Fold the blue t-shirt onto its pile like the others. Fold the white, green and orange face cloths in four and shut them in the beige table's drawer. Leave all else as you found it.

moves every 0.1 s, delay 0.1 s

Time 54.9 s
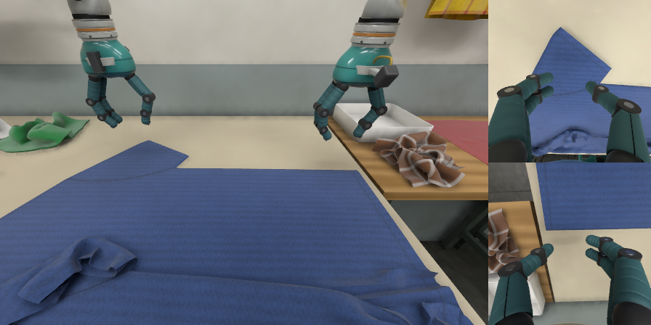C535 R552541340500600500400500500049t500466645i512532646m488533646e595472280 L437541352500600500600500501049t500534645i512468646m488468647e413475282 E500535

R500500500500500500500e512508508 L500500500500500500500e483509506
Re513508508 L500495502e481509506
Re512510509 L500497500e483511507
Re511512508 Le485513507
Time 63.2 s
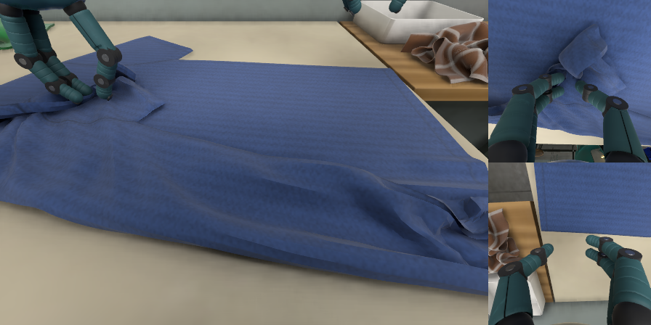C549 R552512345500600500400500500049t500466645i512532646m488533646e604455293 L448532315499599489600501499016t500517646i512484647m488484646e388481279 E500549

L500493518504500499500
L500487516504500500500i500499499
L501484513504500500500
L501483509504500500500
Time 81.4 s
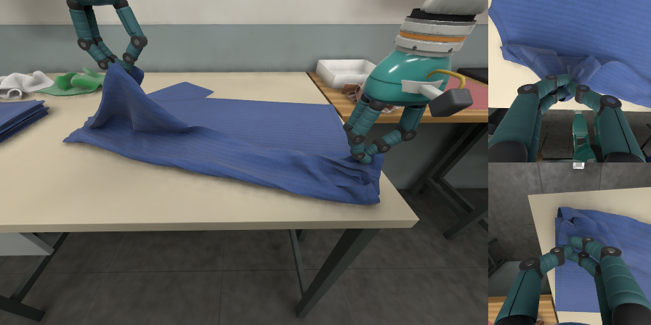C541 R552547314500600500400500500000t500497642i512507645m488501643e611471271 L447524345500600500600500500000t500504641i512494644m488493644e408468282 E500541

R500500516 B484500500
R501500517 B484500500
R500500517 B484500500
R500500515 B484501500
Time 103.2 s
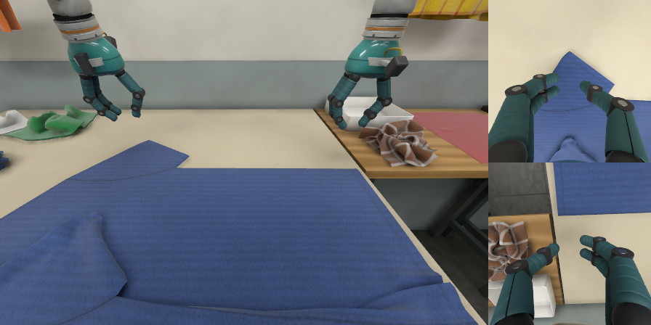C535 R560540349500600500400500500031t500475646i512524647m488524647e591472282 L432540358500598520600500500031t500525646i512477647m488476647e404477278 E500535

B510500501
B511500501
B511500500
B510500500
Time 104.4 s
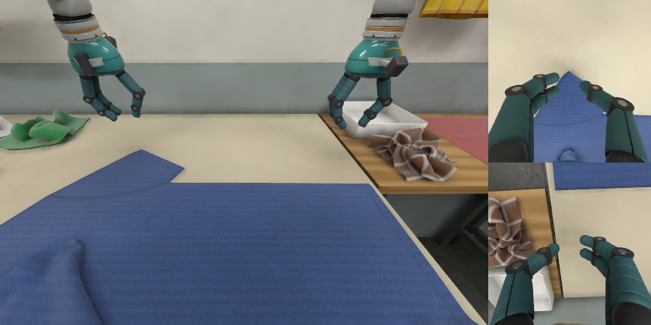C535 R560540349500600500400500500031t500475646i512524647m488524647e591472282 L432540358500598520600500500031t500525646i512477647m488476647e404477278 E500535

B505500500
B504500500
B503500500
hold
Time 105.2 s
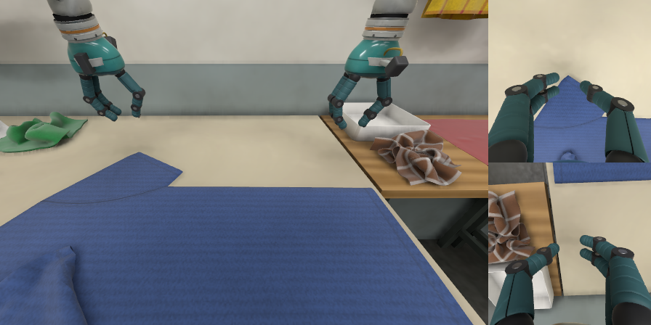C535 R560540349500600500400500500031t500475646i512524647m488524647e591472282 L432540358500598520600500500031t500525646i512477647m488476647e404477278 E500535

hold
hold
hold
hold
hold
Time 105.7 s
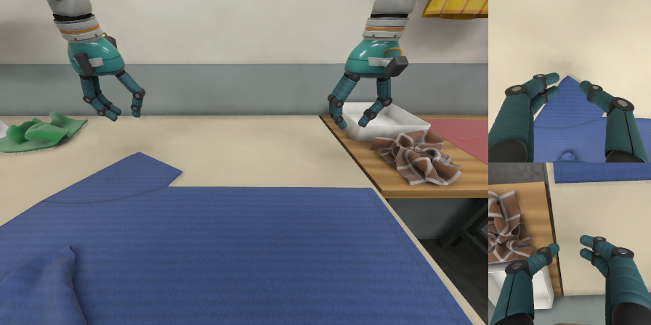C535 R560540349500600500400500500031t500475646i512524647m488524647e591472282 L432540358500598520600500500031t500525646i512477647m488476647e404477278 E500535

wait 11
R500501498500497500500 L500501500
R500502496500494500500 L500502499499500500500
R501503494500491500500 L501503499
R501503493500488500500 L501503499498500500500
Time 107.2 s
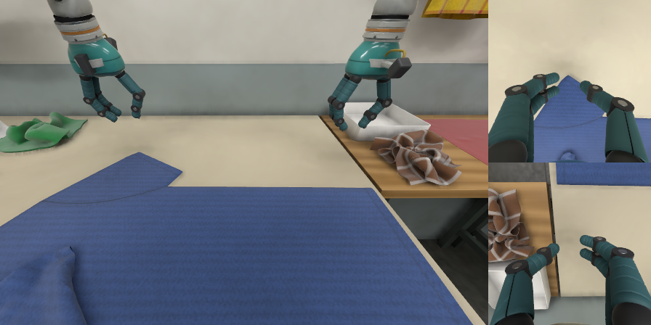C535 R560540348500600500400500494031t500475646i512524647m488524647e592472282 L432540358500598519600500500031t500525646i512477647m488476647e404477278 E500535

R501503492500487500500 L500504499
R500504491500487500500 L500504499498500500500
R500504491500487500500 L500504499
R501504492500487500500 L501503499499500500500
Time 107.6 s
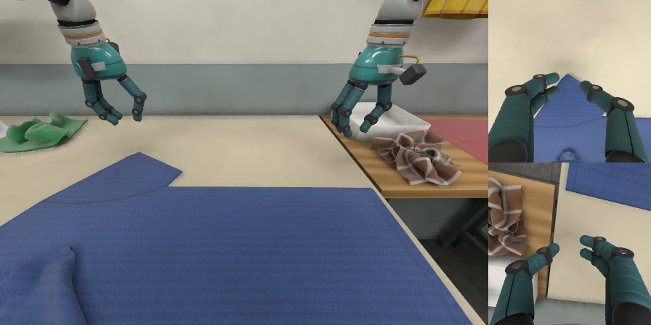C535 R560542344500600500403500474031t500475646i512524647m488524647e595473280 L432542357500599516600500500031t500525646i512477647m488476647e406478278 E500535

R500504492500486500500 L501504499498500500500
R500504492500486500500 L500504499
R501503492500487500500 L501504499499500500500
R501503492500487500500 L500504499498500500500
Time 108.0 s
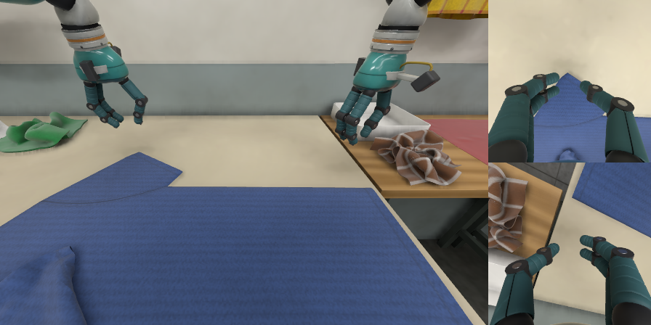C535 R561544341500600500411500454031t500475646i512524647m488524647e599474278 L432544357500599514600500500031t500525646i512477647m488476647e407478279 E500535

R500504492500487500500 L500504499
R501504492500487500500 L501503499498500500500
R501504491500487500500 L501504498
R500503491500487500500i500499500m500499500 L501504499499500500500i500501500m500501500
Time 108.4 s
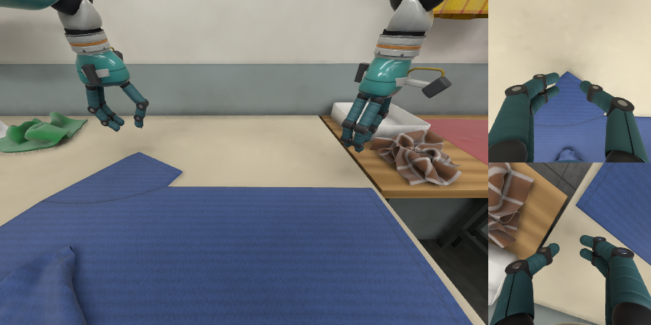C535 R561545337500600500422500437031t500475646i512524647m488524647e602474276 L433545356500599511600500500031t500525646i512477647m488476647e409479279 E500535

R500503492500487500500e505497497 L500504499498500500500
R500504492500487500500 L501504499
R500504492500487500500 L501503499498500500500
R501504492499487500500 L500505498
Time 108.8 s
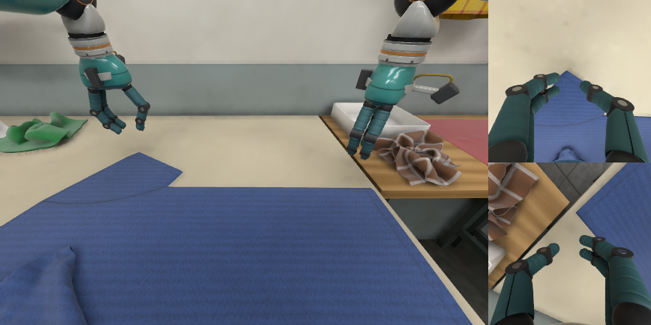C535 R561547333500600500436500423030t500475646i512523647m488523647e604474275 L433547356500600509600500500030t500525646i512477647m488477647e410479280 E500535

R501503492500487500500 L500504499499500500500
R501504492500487500500t500501500 L500504499498500500500t500499500
R500504491500487500500 L501503499
R500504492500487500500 L501503499498500500500
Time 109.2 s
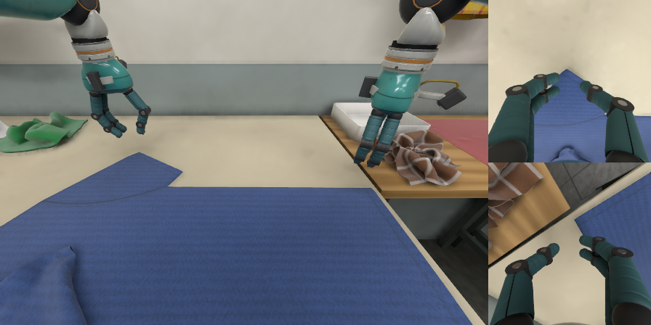C535 R561549330500600500453500412030t500476646i512523647m488523647e607474273 L433549355500600506600499500030t500524646i512477647m488477647e412480281 E500535

R501503492500487500500 L500504499
R501503492500487500500 L500504499499500500500
R500504492500487500500 L501504499498500501500
R500504491500487500500 L501504499
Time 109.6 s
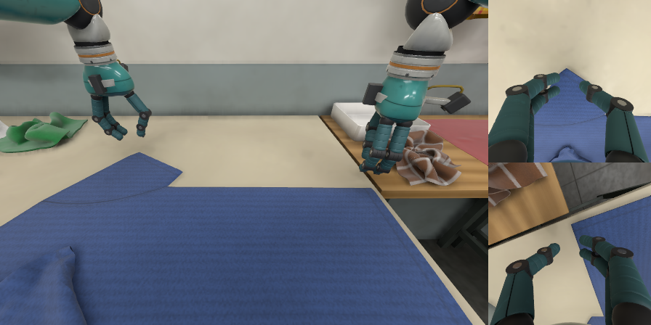C535 R562550326500600500472500404029t500476646i512523647m488523647e609475272 L433551354500600504600500500029t500524646i512477647m488477647e414481281 E500535

R501504492500487500500 L501504499498500500500
R501504492500487500500 L500504498
R500503493500489500500 L500503499499500500500
R500502494500492500500 L500503499499501500500
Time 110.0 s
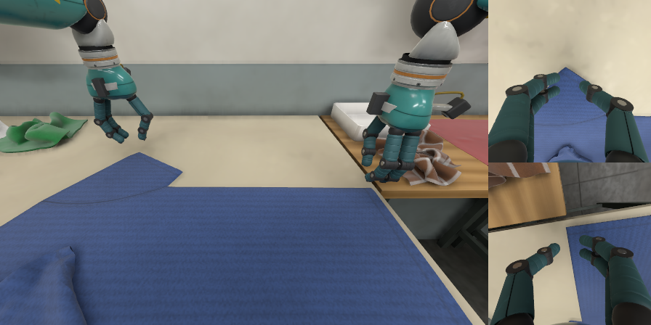C535 R562552323500600500491500400029t500476646i512523647m488523647e611475270 L434552354500600501600500500029t500524646i512477647m488477647e416481282 E500535

R500502496500494500500
R500501497500496500500 L500501500499500500500
R500500499500498500500
hold
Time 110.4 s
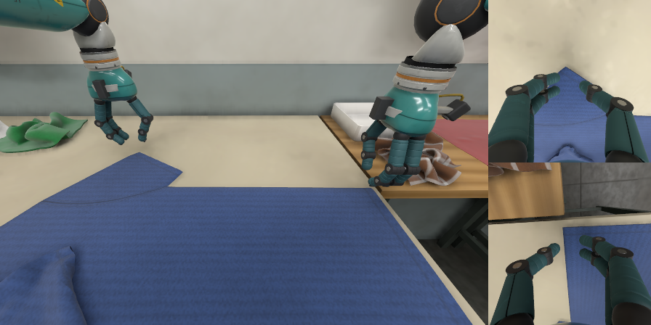C535 R562552321500600500499500400029t500476646i512523647m488523647e612475269 L434553354500600500600500500029t500524646i512477647m488477647e417482282 E500535

hold
hold
R500503500499500500500 L500503499
R500505500 L499505499
R500508500498500500500 L499508498
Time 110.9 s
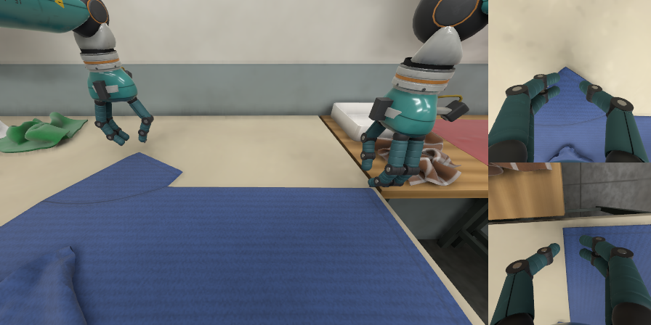C535 R562553321500600499500499400029t500476646i512523647m488523647e612475269 L434554353500600500600500500029t500524646i512477647m488477647e417482282 E500535

R500510500 L499510498
R500511500498500500500 L498511498
R500511500498500500500e495502504 L499510498
R500511500498500500500e495502503 L499511497
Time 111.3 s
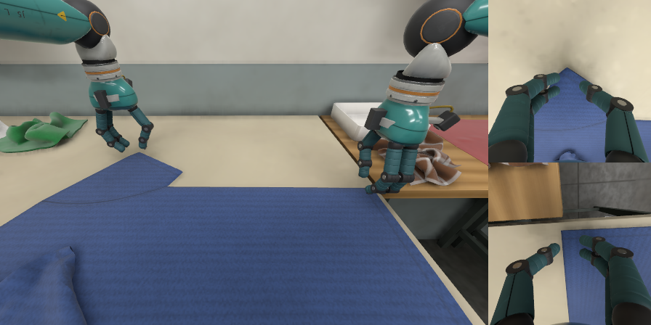C535 R562557321500600496500496400029t500476646i512523647m488523647e610478270 L433558353500600500600500500029t500524646i512477647m488477647e417484282 E500535

R500510501498500500500 L498511497
R500508501 L498509498
R500507500499500500500 L499507499
R500506500 L500505499
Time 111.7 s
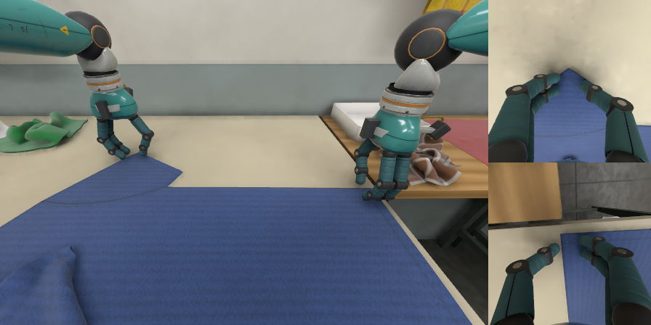C535 R562562321500600494499494400029t500476646i512523647m488523647e608479271 L432563351500600500600500500029t500524646i512477647m488477647e417486281 E500535

R500504500499500500500 L500503499
R500504499
L500502500
Ri500499499m500499499
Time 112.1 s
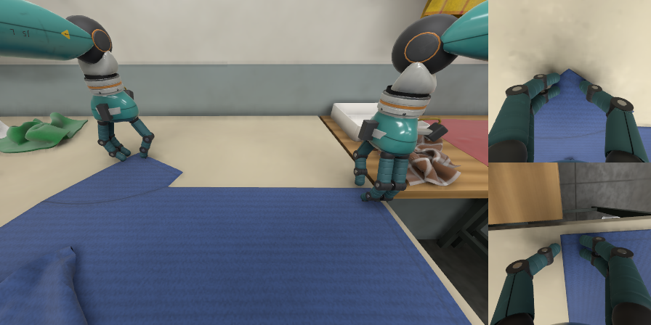C535 R562562322500600494499494400028t500477645i512523647m488523647e607480271 L432563351500600500600500500029t500524646i512477647m488478647e417487281 E500535

hold
Ri500499500 Lt500499500m500501500
Rt500504499i500497499m500497499 Lt500494498i500505499m500505499
R500504498t500510497i500492498m500492498 Lt500487496i500510497m500509497
R500504497498499500500t500518493i500486496m500486496 Lt500479492i500516495m500516495
Rt500519492i500485495m500485495 L499501500t500476489i500519493m500519493
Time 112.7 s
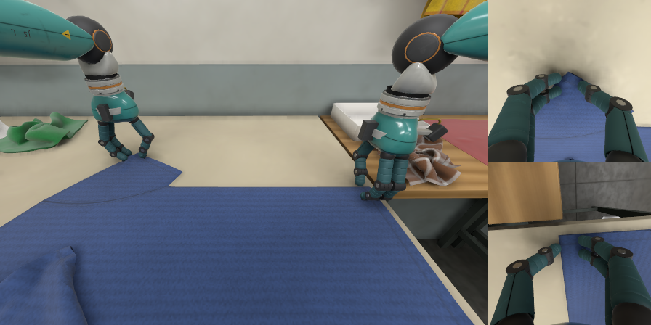C535 R562562321500600494499494400022t500480644i512519645m488520645e607480271 L432564351500600500600500500020t500518644i512481646m488482645e418487281 E500535

R500501499498500500500t500521489i500482493m500482493 Lt500481491i500516494m500516494
Rt500515493i500486495m500486495 Lt500488495i500511496m500511496
R501500500499500500500t500512495 Lt500490496i500509497m500510497
R501501499499500500500t500513495i500488496m500487496 Lt500489495i500511496m500511496
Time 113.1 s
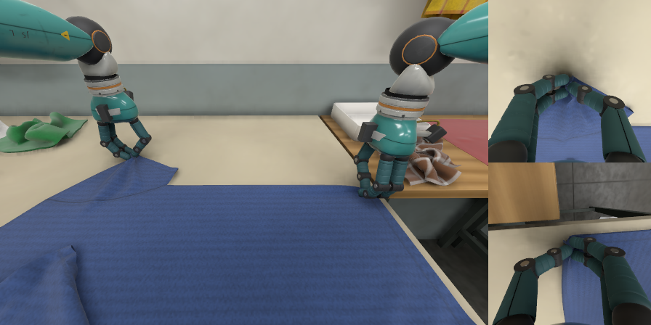C535 R562563320500600491500491400000t500495639i512508642m488508642e607481272 L432564351500600500600500500000t500505640i512491643m488491643e417487281 E500535

Rt500513494m500487495 L500501500
R500501498499500500500t500515493i500486495m500485494 Lt500486492i500514494m500514494
Rt500516492i500485494m500484493 Lt500484491i500515494m500515494
R500502499499500500500t500516491i500485493 Lt500483490i500516493m500515493
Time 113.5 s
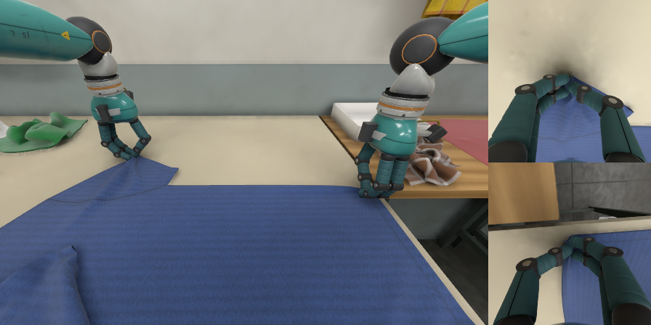C535 R562563320500599490500490401000t500496640i512507644m488508644e607481272 L432564351500600500600500500000t500505641i512492644m488492643e417487281 E500535

R500502499t500517490i500484492m500483492 L500501500t500482490m500515493
R500502498499500500500t500518490 Li500516492m500515493
hold
R500502499499500500500i500484492m500483492 Li500517492
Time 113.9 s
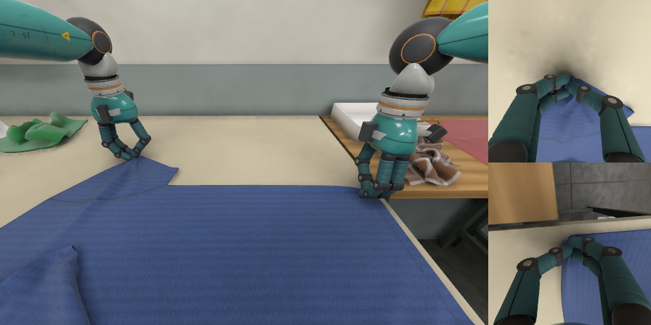C535 R562563320500599489500489401000t500496641i512507644m488508644e607481272 L432564351500600500600500500000t500505641i512492644m488493644e417487281 E500535

Ri500483492m500482491 Lt500481489m500516492
hold
hold
Rt500518489
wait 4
R500501500 L500499501
R500499501 L500497502
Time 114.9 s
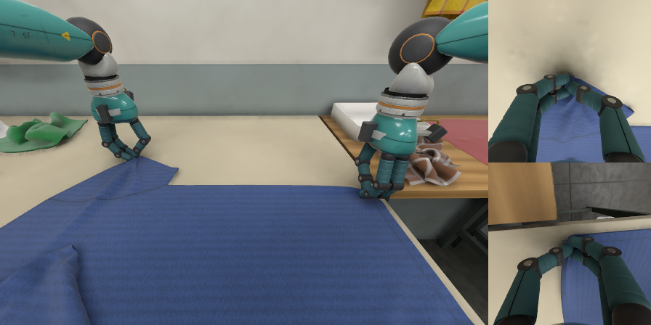C535 R562563320500599488500488401000t500496641i512507644m488508645e606481272 L432564351500600500600500500000t500505641i512492644m488493644e417487281 E500535

R500496501 L501495503
R500493502 L501492503
R500492502 L500491503
R500492502 L500492502
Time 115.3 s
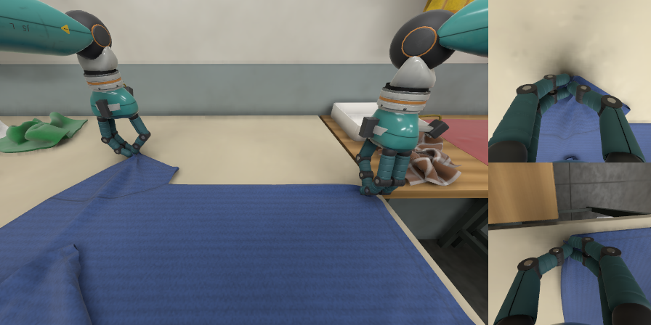C535 R562561320500599488500488401000t500496641i512506644m488507645e606480272 L432561352500600500600500500000t500505641i512492645m488494644e418486281 E500535

R500494502 L500494502
R500495502 L500496502
R501497501 L501497501
R501498500 L500498501
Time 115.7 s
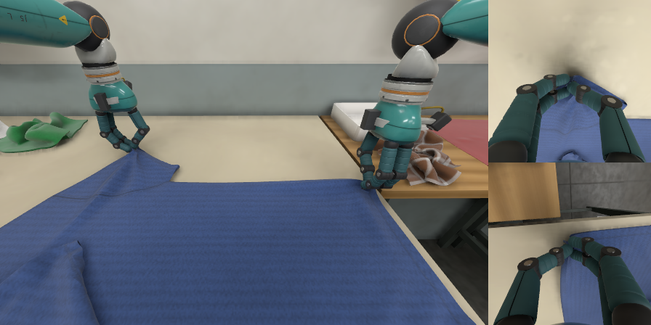C535 R562558321500599488500488401000t500496641i512506644m488507645e606479272 L432559353500600500600500500000t500505641i512492645m488494644e418484282 E500535

R500499500
L500500500
hold
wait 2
R500500502 L500500502501500500500
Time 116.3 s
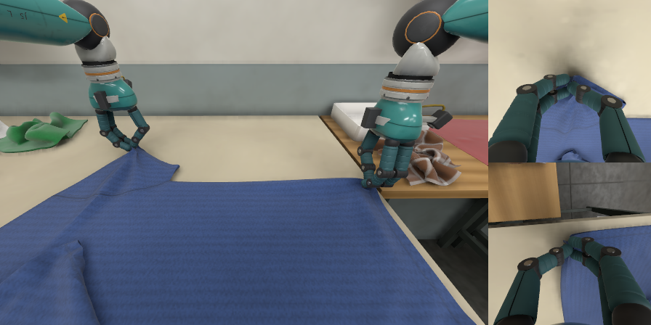C535 R562557321500599488500488401000t500496641i512506644m488507645e607478272 L432558353500600500600500500000t500505641i512492645m488494644e418484282 E500535

R499500505 L499500505503500500500
R499500509 L499500508505500500500
R499501511 L499500509506500500500
R499501512 L499499510506500500500
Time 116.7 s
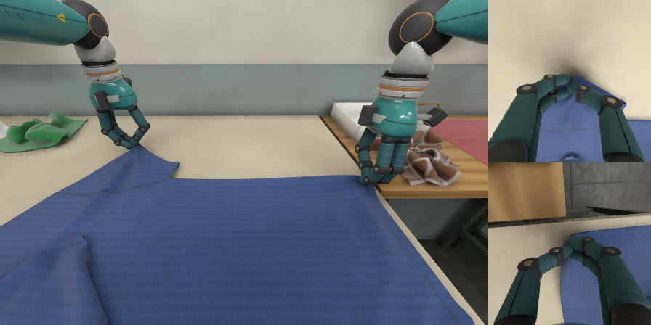C535 R562557324500599488500488401000t500496641i512506644m488507645e605479273 L432558356500600505600500500000t500505641i512492645m488494644e418484282 E500535

R499500512 L499499510506500500500
R499500512 L499499510506500500500
R499500511 L499500510505500500500
R499500509 L499500509505500500500
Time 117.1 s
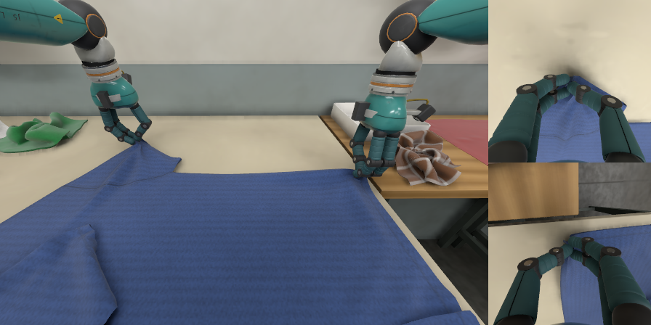C535 R561557329500599488500488401000t500496641i512506644m488507645e601479276 L431557361500599514600500500000t500505641i512492645m488494644e416484281 E500535

R499500508 L500500507504500500500
R500500506 L499500505503500500500
R500500504 L500500504502500500500
R500500502
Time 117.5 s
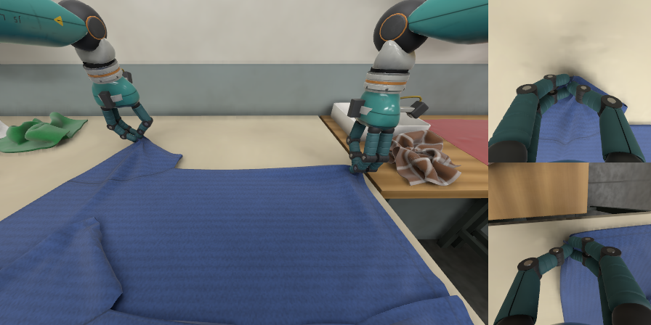C535 R561557332500599488500488401000t500496641i512506644m488507645e598480277 L431557364500598519600500500000t500505641i512492645m488494644e416484281 E500535

hold
hold
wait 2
R500499498502500500500 L500497496501500500500m500516492
R500498496503500500500 L500492491503500500500
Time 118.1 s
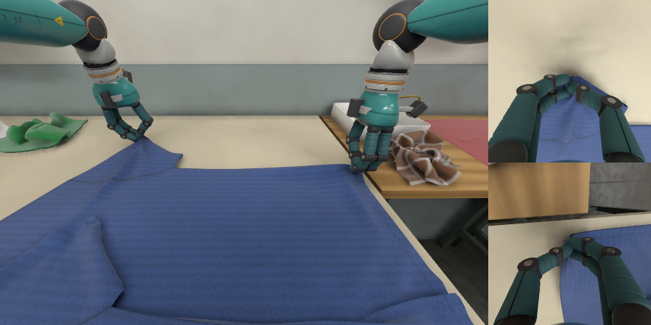C535 R561557332500599488500488401000t500496641i512506644m488507645e597480277 L431557364500598520600500500000t500505641i512492645m488494644e416484281 E500535

R500496495505500500500 L499487485504501500500i500518491
R500495493506500500500 L499485481505501499500
R500495492506500500500 L500484479505501499500
R500496492507500500500 L500483479505501499500
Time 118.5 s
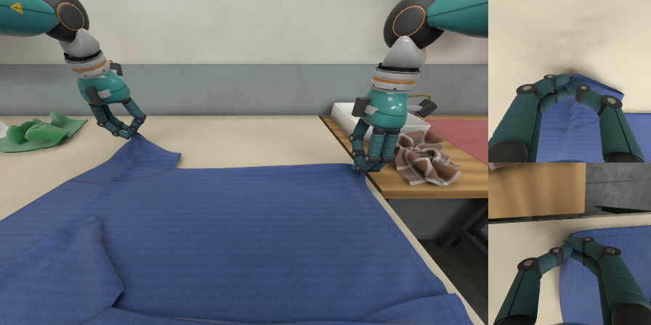C535 R561556330500600496500496400000t500496641i512506644m488507645e603478275 L431551357500596527600500499000t500505641i512492645m488494644e403483276 E500535

R500495492507500500500 L500483480505501500500
R500495492506500500500e514491492 L500484480504501500500
R500495492506500500500 L500484479504502499500
R500495492507500500500 L500484479505502499500
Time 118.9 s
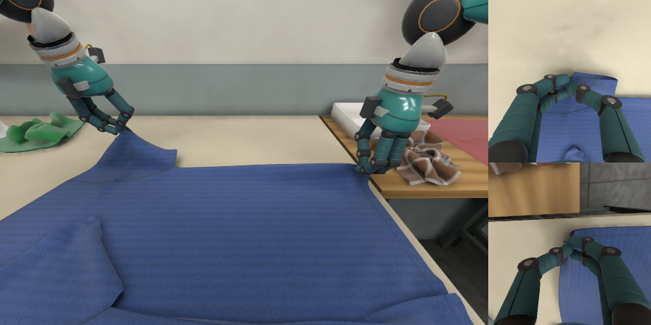C535 R561553327500600507500507400000t500496641i512506644m488507645e609475271 L431544348501594534600500497000t500505641i512492645m488494644e391479268 E500535

R500494492507500501500 L500483480506501500500
R500495492507500501500m500482491 L500484479505501500500
R500495492507500500500 L500484479505501500500
R500495491507500500500 L500485480506501499500
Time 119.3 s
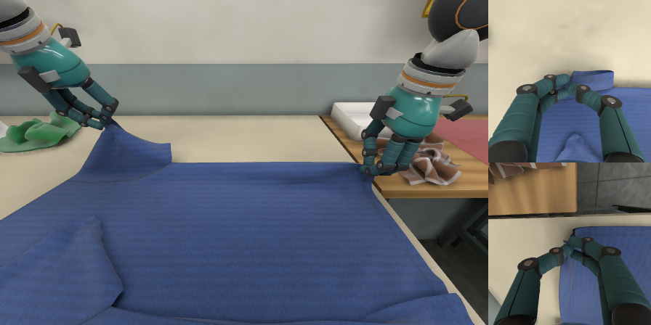C535 R561551324500598518500518402000t500496641i512506644m488507645e615473267 L431536339502590543600500495000t500505641i512492645m488494644e382475260 E500535

R500496491508500500500 L499485480506502499500
R500496491508500500500t500518489 L499484479506502499500
R501495492508500500500 L500484479506502499500
R500495492508500500500 L500484479507502500500m500516492
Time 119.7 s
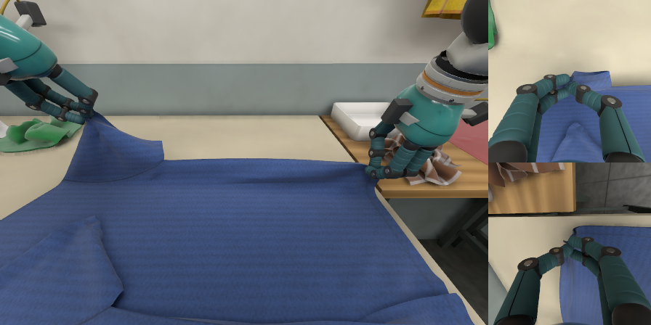C535 R561549320500595530500530405000t500496641i512506644m488507645e619472263 L431529330504586551600499493000t500504641i512492645m488494644e375470252 E500535

R500496491508500500500 L500485479507501500500
R500496491508500500500 L500485480507501499500
R501495491508500500500 L499485480507502499500
R500495491508500500500 L499485480506502499500
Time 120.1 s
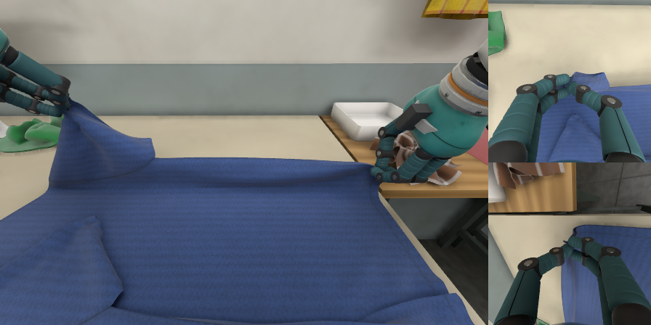C535 R561547316500591542500542409000t500496641i512506644m488507645e623472259 L431521322506579561600500490000t500504641i512492645m488494644e369465243 E500535

R500496493507500500500 L500488482505501499500
R500498494506500500500 L500491486505501500500
R500499496504500500500 L500493490504501500500
R500499497503500500500 L500495494t500481489
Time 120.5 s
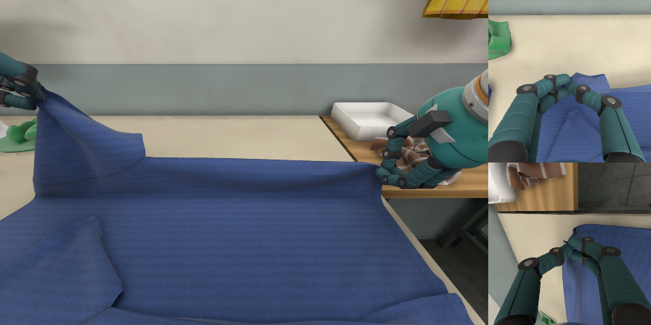C535 R561545314500586551500551414000t500497641i512506644m488507645e626472255 L431516315508574567599500488000t500504641i512492645m488494644e366460235 E500535

L500498497
L500499499
hold
hold
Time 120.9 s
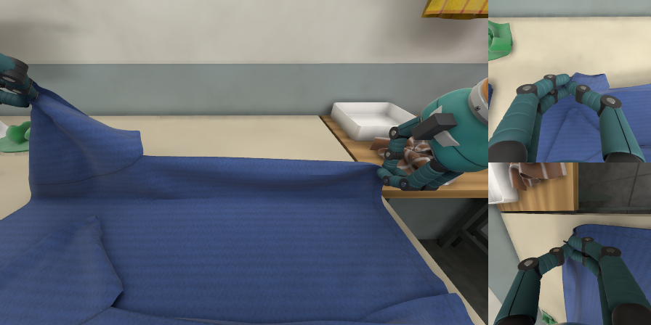C535 R561545313500585552500552415000t500497641i512506644m488507645e626473254 L431515313508574567599500488000t500504641i512492645m488494644e365459233 E500535

hold
Lm500517491
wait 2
R500500501 L500500501
R500500502 L500500502 B498500500
R500500503 L500500503 B497500500
R500499503 L500500503501500500500 B496500500
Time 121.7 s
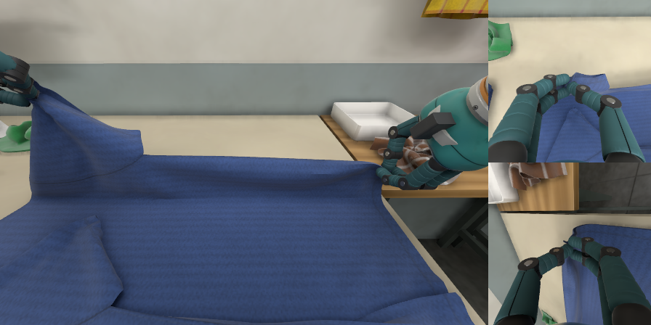C535 R561545314500585552500552415000t500497641i512506644m488507645e626473255 L431515314508574567599500488000t500504641i512492645m488494644e365459234 E500535

R500499505 L500500504 B495500500
R500500506 L500500506 B494500500
R500500507 L500500507 B493500500
R500500508 L499500508 B492500500
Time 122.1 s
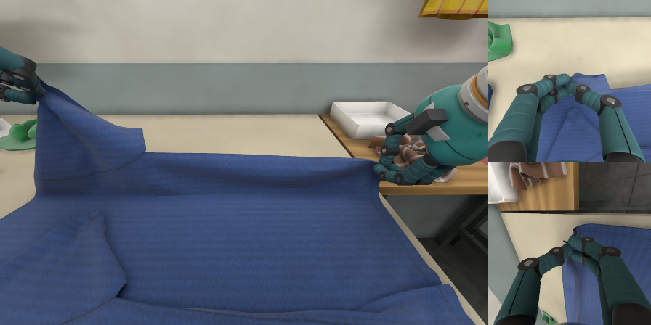C535 R561545316500585552500552415000t500497641i512506644m488507645e625473256 L431515316508573568599500488000t500504641i512492645m488494644e366460235 E500535

R500500508 L500500508 B491500500
R500500509 L500499509 B491500500
R500500511 L500499510 B490500500
R499500512 L500500512 B489500500
